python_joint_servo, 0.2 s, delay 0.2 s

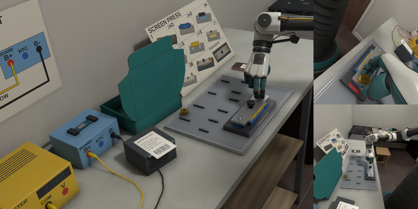R joints 1 52 91 88 -86 -82, 349 -410 68, 0 0 -100, 15 99 0, 21, tips 15 30 123, 24 66 125, 7 67 125, -10 40 61, -21 39 55. Torso joints 444. Base. Camera 280 760 771, 31 -79 -53, -95 -29 -12
arm.servo_j([0.015, 0.907, 1.586, 1.539, -1.496, -1.430])
arm.gripper.move(0.021)
arm.move_thumb(0.015, 0.030, 0.123)
arm.move_index(0.024, 0.066, 0.125)
arm.move_middle(0.007, 0.067, 0.125)
arm.move_ring(-0.010, 0.040, 0.061)
arm.move_little(-0.021, 0.039, 0.055)
torso.move(0.444)
base.move(0.000, 0.000, 0.000)

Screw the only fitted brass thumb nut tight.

arm.servo_j([-0.386, 1.160, 1.847, 1.506, -0.771, -0.742])
arm.gripper.move(0.006)
arm.move_thumb(0.017, 0.040, 0.121)
arm.move_index(0.023, 0.061, 0.124)
arm.move_middle(0.006, 0.058, 0.122)
arm.move_ring(-0.010, 0.041, 0.058)
arm.move_little(-0.021, 0.041, 0.052)
